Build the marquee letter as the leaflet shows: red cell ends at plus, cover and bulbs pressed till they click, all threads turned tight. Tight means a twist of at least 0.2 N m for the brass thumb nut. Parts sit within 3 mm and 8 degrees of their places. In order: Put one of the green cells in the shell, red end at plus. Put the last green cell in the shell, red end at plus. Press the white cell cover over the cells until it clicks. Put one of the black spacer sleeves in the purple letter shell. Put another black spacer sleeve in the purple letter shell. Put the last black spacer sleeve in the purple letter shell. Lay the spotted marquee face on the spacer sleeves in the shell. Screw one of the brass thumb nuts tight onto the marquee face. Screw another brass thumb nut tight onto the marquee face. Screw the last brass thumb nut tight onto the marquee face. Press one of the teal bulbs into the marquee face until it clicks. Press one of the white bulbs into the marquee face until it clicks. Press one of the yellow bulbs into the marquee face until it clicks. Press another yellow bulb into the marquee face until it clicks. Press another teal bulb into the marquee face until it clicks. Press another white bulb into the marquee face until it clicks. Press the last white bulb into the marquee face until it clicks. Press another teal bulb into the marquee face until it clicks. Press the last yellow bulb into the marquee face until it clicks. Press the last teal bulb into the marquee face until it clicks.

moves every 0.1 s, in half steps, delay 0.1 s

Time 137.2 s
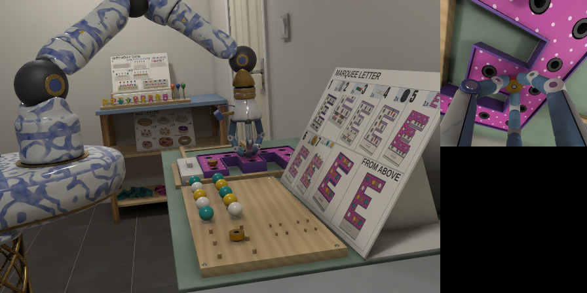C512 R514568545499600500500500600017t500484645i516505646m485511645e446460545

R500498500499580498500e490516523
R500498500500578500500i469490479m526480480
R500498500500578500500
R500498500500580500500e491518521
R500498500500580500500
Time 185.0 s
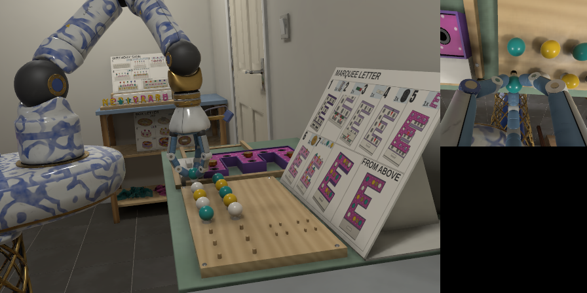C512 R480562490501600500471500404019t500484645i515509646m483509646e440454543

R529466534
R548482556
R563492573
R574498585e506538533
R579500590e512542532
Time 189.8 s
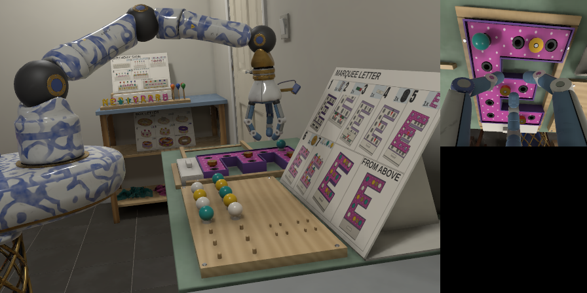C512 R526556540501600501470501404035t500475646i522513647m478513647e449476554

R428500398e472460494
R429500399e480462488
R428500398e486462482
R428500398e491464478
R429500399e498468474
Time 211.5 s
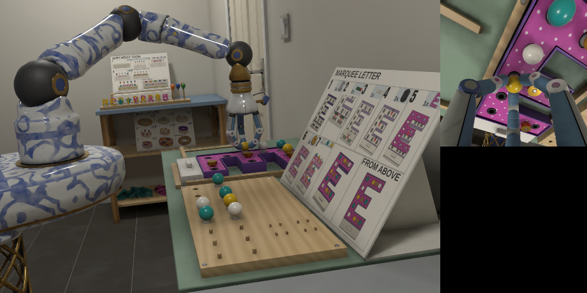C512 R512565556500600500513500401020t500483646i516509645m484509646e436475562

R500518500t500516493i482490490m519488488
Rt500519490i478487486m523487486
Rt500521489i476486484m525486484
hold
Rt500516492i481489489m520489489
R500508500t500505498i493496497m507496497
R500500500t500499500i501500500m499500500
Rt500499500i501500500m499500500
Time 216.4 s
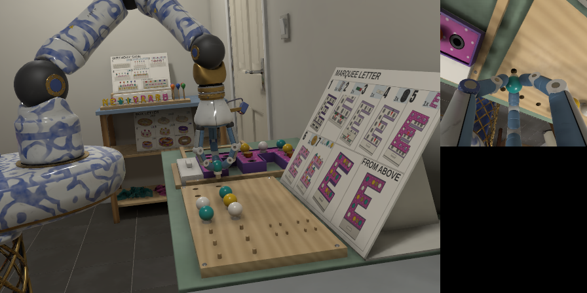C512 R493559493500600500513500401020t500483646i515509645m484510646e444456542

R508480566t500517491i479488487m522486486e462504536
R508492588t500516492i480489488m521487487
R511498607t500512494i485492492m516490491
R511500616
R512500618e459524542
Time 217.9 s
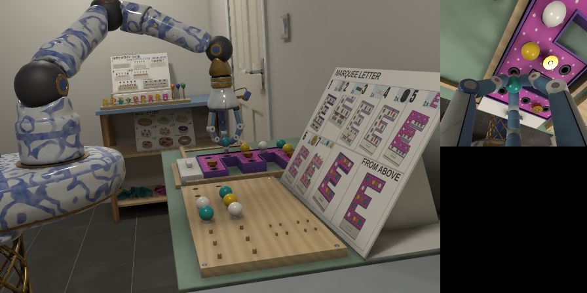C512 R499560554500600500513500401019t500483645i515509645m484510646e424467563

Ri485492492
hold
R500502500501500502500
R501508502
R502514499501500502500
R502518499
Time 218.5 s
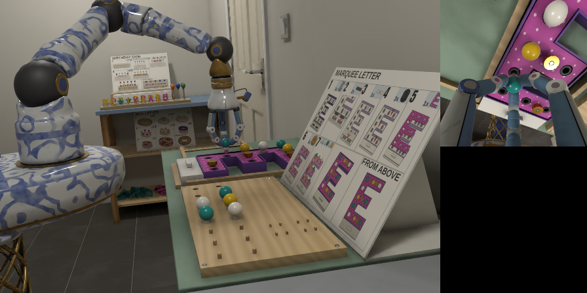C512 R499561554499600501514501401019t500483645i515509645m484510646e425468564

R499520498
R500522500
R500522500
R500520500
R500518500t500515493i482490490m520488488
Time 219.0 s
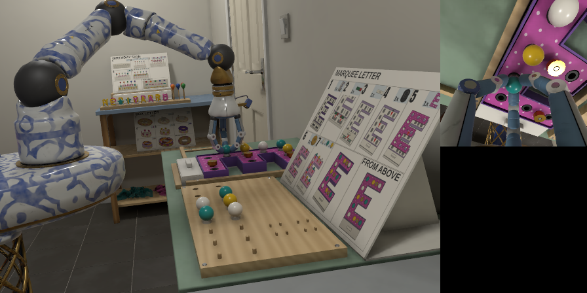C512 R499565553499600501513501401019t500483645i515509645m484510646e427470564

Rt500518490i479488486m523487485
R500516500t500522488i475486483m527485482
Ri474485482m527484481
R500514500498500501500t500517491i480489487m521488487
R500508500t500506498i493496497m508496497
R500502500t500499500i501500500m500500501
R500500500t500499500i501500500m499500500
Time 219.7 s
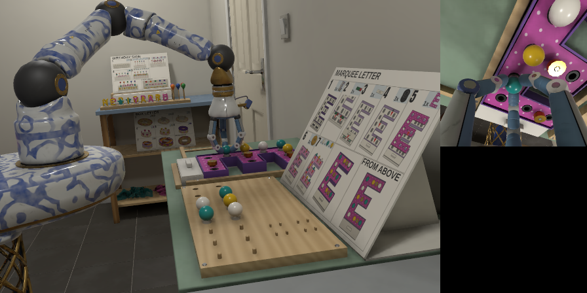C512 R499566554499600500513501401020t500482645i515509645m483510645e427470564

R500500500t500498500i501501500m499501500
R500492500t500498500i501501500m498501500
R501480497t500498500i502501500m498501500
R499464489t500498500
R496454475t500496500i503502501m498501500e490476489
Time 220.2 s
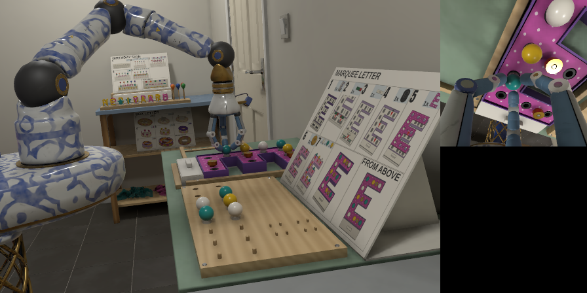C512 R499563553499600500513500401026t500479646i518510645m481511646e426469564

R493462452t500496501i503502502m498501501e494474485
R490478426i503502502m498501501e503474480
R487490403e514472475
R485496386t500499500i502501500m499501500e523472470
R484500380e530474466
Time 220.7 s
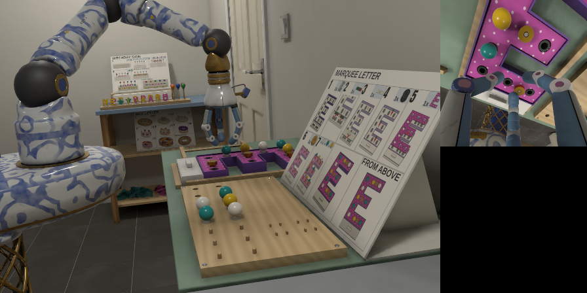C512 R497556535499600501513501401033t500475647i521512647m478512647e426462559

R485500377e535476463
R482500376e539480462
R482500376497500499500e543482457
R484500375e546484451
R483498378e549486447
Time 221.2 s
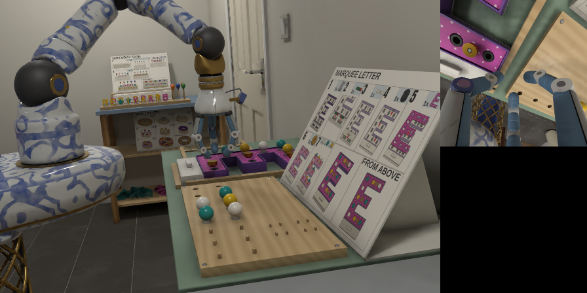C512 R492556502499600501513501401035t500474646i523513646m478513646e436455548

R483500378e552492441
R484500375e554494435
R485506377e557500432
R484512380499500498500e558506429
R485520390
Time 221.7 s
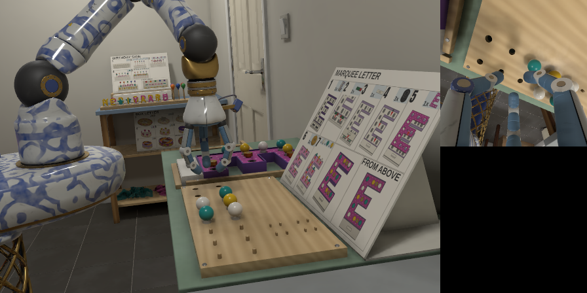C512 R488557470499600501514501401035t500474646i523513646m478513646e450453531

R488524409
R492520437
R493512461
R496506484
R499502494
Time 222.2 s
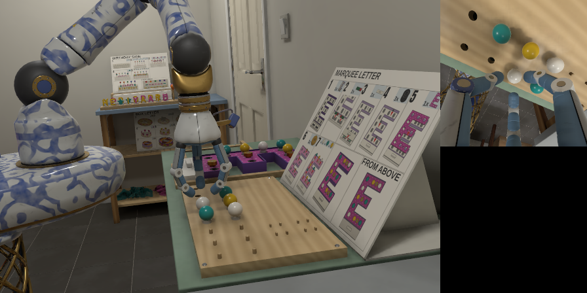C512 R485562452500600501514501401035t500474646i523513646m478513646e461456516

hold
hold
R501506502
R502514504
R501520502
R500524500t500502500i498499500m502499500
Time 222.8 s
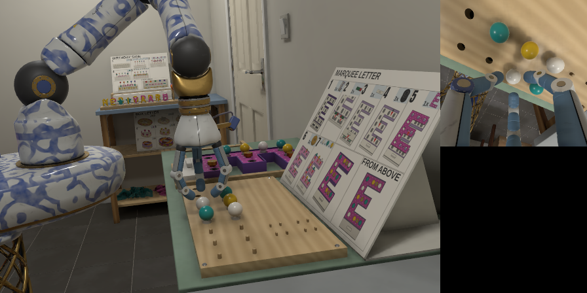C512 R486563452500600500514500401035t500474646i523513646m478513646e462456515

R500522500t500504500i496498500m504498500
R500518500t500504500i496498500m504498500
R500508500t500504500i496498500m504498500
Rt500504500i496498500m504497500
Rt500502499i497498499m502498499
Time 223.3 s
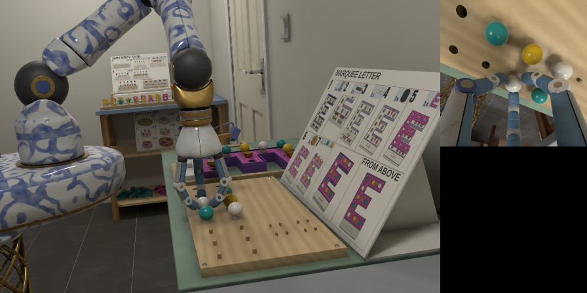C512 R486568452500600500514500401027t500479646i519511647m482511646e464459514

Rt500509496i489493494m511493494
R500500500t500514493i482489489m518489489
R500498500t500514494i482490490m518490490
R500488500i483491491
R500474500
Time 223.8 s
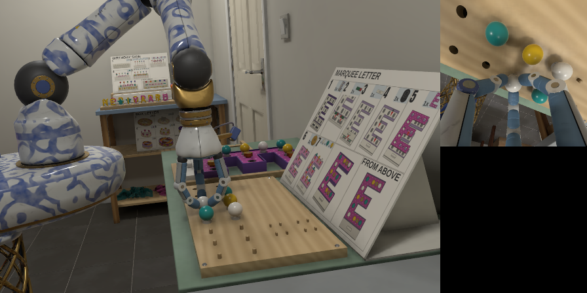C512 R486568452500600500514500401019t500482645i515508645m485509645e464458514

R499458503i484492491m516491491e483484516
R500446509
R501450527t500514493i483491490m517490490
R499462550t500515492i480489488m520488488
R500480581t500517491i478488486m522487486
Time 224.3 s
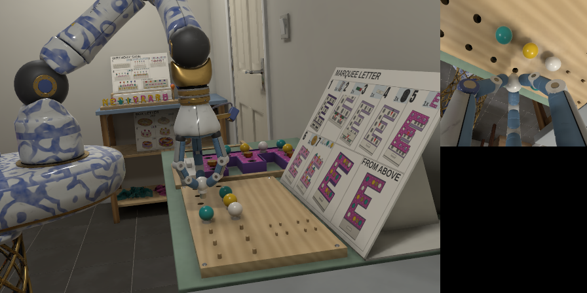C512 R486556456500600500514500401019t500482645i515508645m485509645e456452521

R501492606t500518490i477487485m523486485e446492574
R500498620e439498582
R500500624
R499500627
R500500629
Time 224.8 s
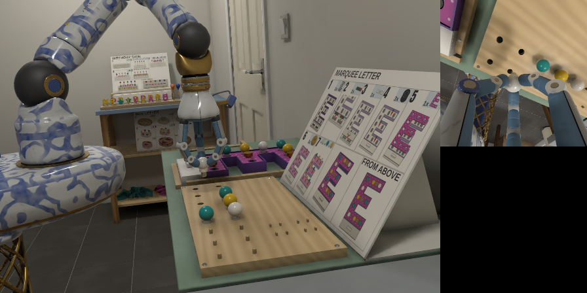C512 R486555485500600499514499401018t500483645i515508645m485509645e439451541

R499500627e433512562
R501500626
R501500626
R500502629
R500506629e447526541
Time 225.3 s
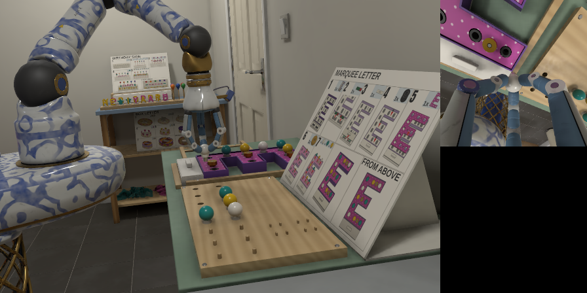C512 R486555515500600499513499401018t500483645i515508645m485509645e425454553

R503510625e457532538
R502516612e469532532
R501522597
R501520567
R501514540
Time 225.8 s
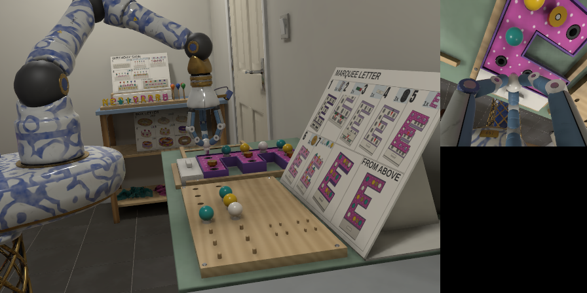C512 R485558546500600499513499401018t500483645i515508645m485509645e414461563

R500506518
hold
hold
hold
R500502500502500499500
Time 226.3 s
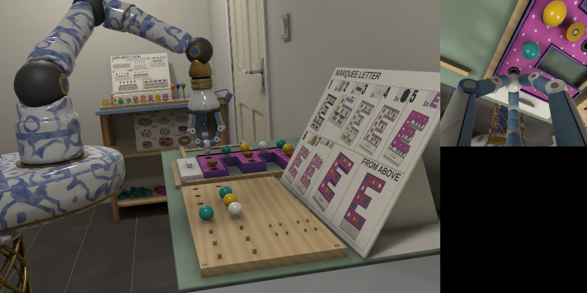C512 R485560551500600500514500401018t500483645i515508645m485509645e413463564

R499508498
R501514497t500519490i476487484m524486484
R502518499
R500520500
R499520498
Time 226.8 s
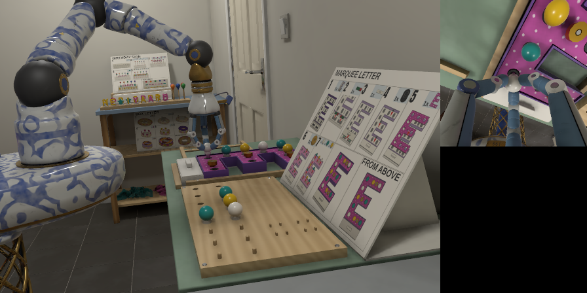C512 R486563551501600501514501401018t500483645i515508645m485509645e414464564

R499520498
R500518500t500516492i479489487m520487487
R500518500t500518491i478488486m522486486
R500516500t500519490i476486484m525486484
Rt500520489i475486483m526485483
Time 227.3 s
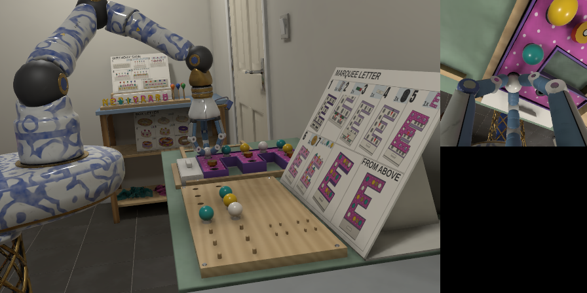C512 R485565551501600501514501401018t500483645i515508645m485509645e415465565

hold
R500514500t500515492i480489488m520489488
R500508500t500505498i493496497m507496497
R500500500t500499500i501500500m500500501
Rt500499500i501501500m499501500
R500500500t500499500i501501500m499501500
R500490500t500498500i501501500m498501500e496500502
R499476498i502501500m498501500e492494497
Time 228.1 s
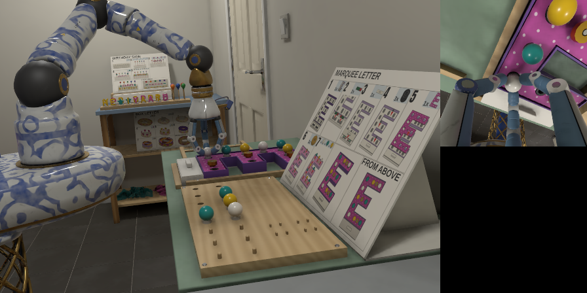C512 R486565551501600501513501401023t500480645i517509645m483509645e415465565

R502462487500496500500t500497500i503502500m497502500e493482490
R505456470500492500500t500497501i504503501m497502501
R508466442500484500500t500497501i504503501m497502501
R512480415500474500500
R515492391500468500500t500498500m498501500e549470461
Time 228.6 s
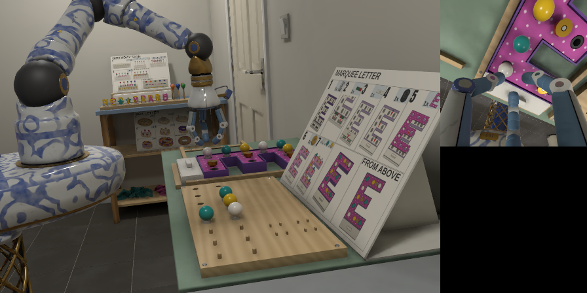C512 R486557545501600501520501402031t500476646i520512646m480512646e415459561

R518498375498464501500e561474457
R519500368498462501500t500499500e568476449
R520500370497462499500e570478443
R517498369497460499500e568480437
R517498369497460499500e568486432
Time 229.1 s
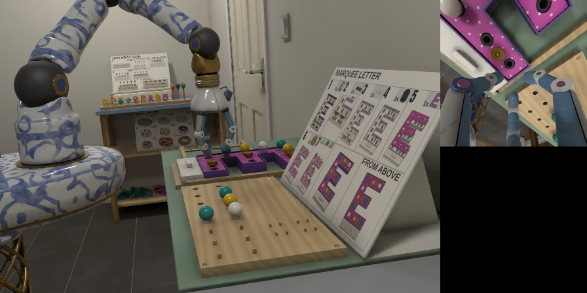C512 R491556513500600501550501413035t500474646i522513646m478513646e431452548

R518500366497460499500e568492428
R519500368497462499500e566496424
R518500371498462501500e566500423
R518500371498462501500e562506420
R517506369499462498500e559514415
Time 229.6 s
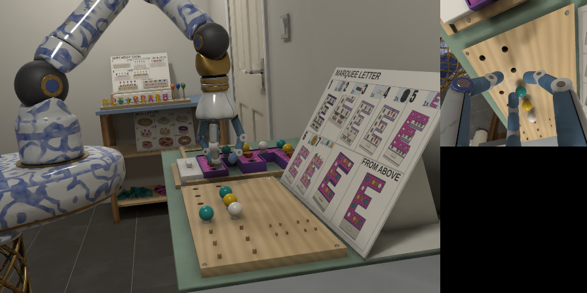C512 R496556478500600501577501437035t500474646i522513646m478513646e449449528

R517512369499462498500e555520412
R516520381497464499500e551526417
R515524399497470499500e543528428
R508522430499480498500
R505514459499488498500
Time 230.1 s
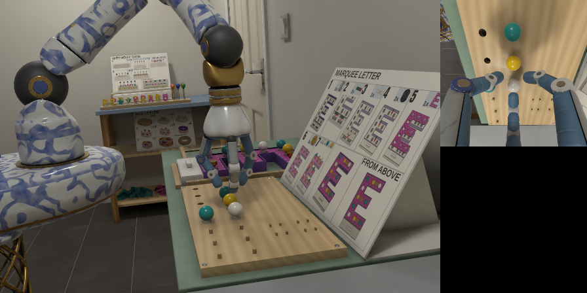C512 R500560447499600500594501465035t500474646i522513646m478513646e463455505

R503506480
R502502495499498498500
hold
hold
hold
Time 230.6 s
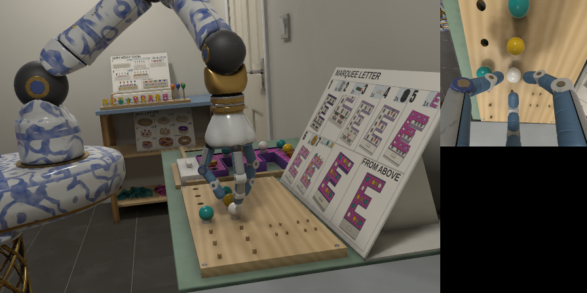C512 R501562441500600500595500470035t500474646i522513646m478513646e465457501

hold
R500508500
R500516500
R500522500
R500522500t500502500i498499500m502499500
R500520500t500504500i497498500m504498500
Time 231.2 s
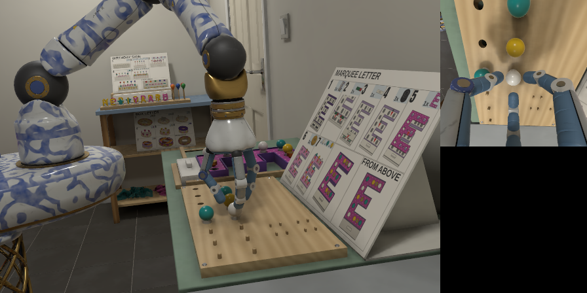C512 R501565441500600500595500470035t500474646i522513646m478513646e466458500

R500516500t500504500i497498500
R498510501t500504500i496498500m504498500
Rt500504500m504498500
Rt500502500i499499500m501499500
Rt500505498i493496497m507496497
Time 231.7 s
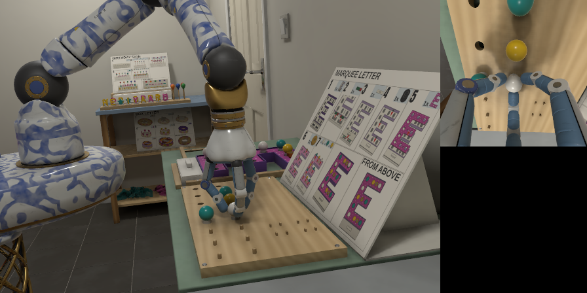C512 R501568441500600500595500470025t500480646i518510646m482510646e468460499

Rt500513494i483490491m517490491
R500498500t500520489i475486483m525486483
R500488500i477487484
R501474502t500518490i478487485m523487485
R501458502
R501446506e482480518
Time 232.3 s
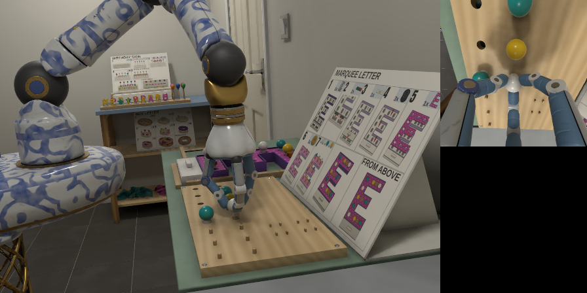C512 R501566441500600500595500470018t500482645i515509645m485509645e466458500

R503446523e476476528
R505456547500498500500e472476537
R505472574
R506486598501498502500
R505496613499498503500
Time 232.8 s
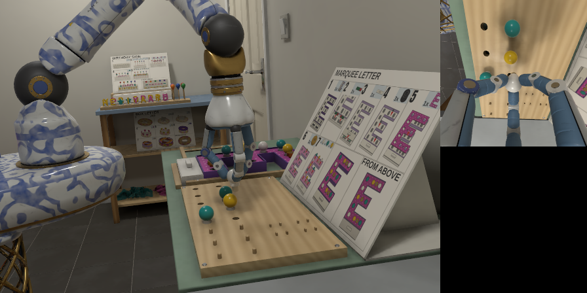C512 R502554451501600500596499471018t500482645i515509645m485509645e460452508

R503500622501496502500
R503500625e459490569
R506500623500498500500
R515500623500496500500
R524500623
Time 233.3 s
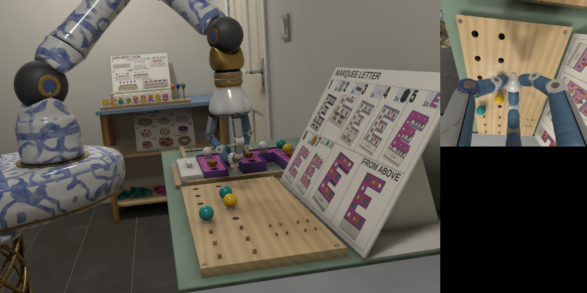C512 R503554482500600499596500473018t500482645i515509645m485509645e449449526

R536500616503496501500
R549500610e499530546
R565500602e514542540
R581502590502496499500e531552529
R597508573
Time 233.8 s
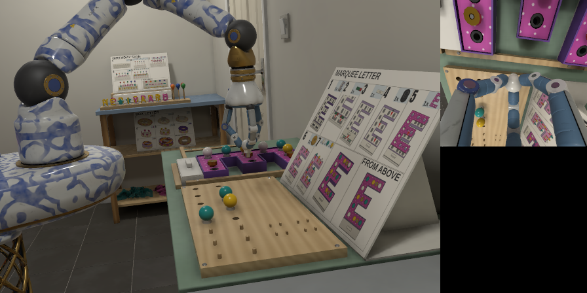C512 R514553513500600499597500476018t500482645i515509645m485509645e446455539

R606516560502496499500
R600524540
R586526527
R565522516
R541514505
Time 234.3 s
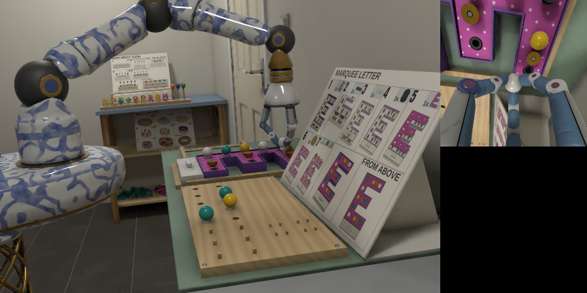C512 R538558527499600499598501478018t500482645i515509645m485509645e461473539

R520506499501498497500
hold
hold
Rm522486485
R500500500t500519489i476486484m523485483
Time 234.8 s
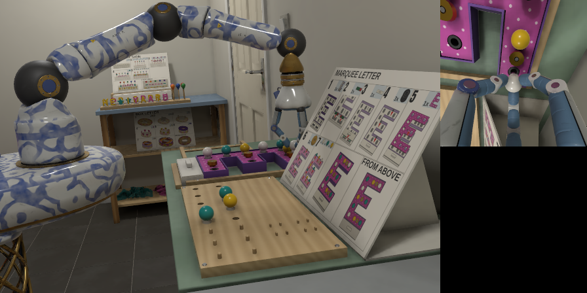C512 R544560528500600500598500479018t500482645i515509645m485509645e465477536

R500504500t500520489i475485483m525484482
R500508500
R500514500t500521488i475485482
R500518500
R500522500
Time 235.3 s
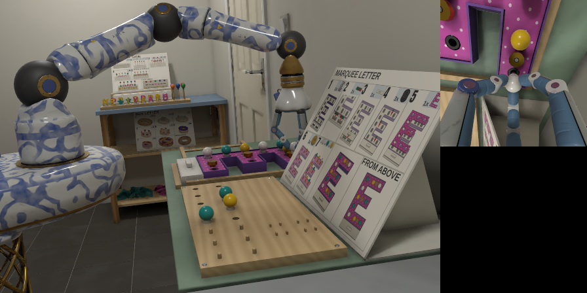C512 R544562528500600500598500479018t500483645i515509645m485508645e466478536

R500522500
R500520500501500502500
R500518500
R500520500e503516505
R500518500m526484481
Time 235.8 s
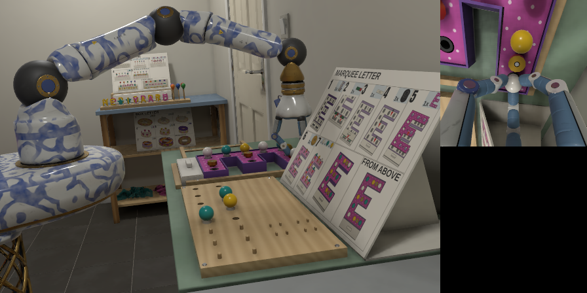C512 R544566528500600500598500479018t500483645i515509645m485508645e467480536

R500516500498500501500i474485481m527485481
hold
Rt500517492i479488487m521488487
R502508499t500506498i492495497m508495497
R502500499t500499500i500500501m499500500
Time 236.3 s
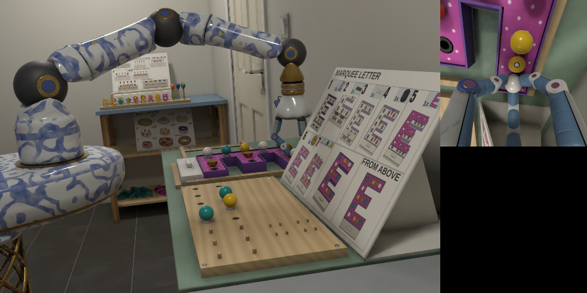C512 R544566529500600500598500479018t500483645i515509645m485508645e467481537

Rt500499500i501500500
R499500498t500499499i501501499m499501499
R499490498t500499499i502501499m499501499
R496476500m499501500
R479460500500498500500t500498500i502502500m497502500
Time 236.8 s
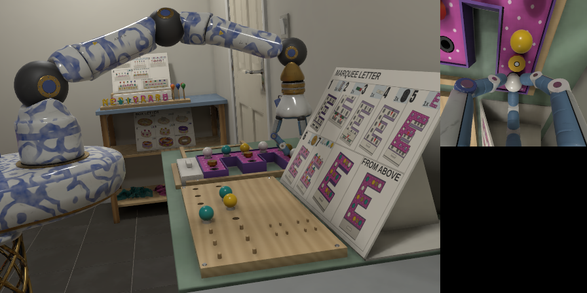C512 R544565528499600500598501479023t500480645i517510645m483509645e466480537

R457450496500496500500t500497501i503502501m496502501
R430456487500492500500t500496501i504502501m496502501
R406474477500488500500t500497501i503502501m497502501e432426522
R394488457500484500500t500498501i502501501e431426511
R392496437499480503500m499501501
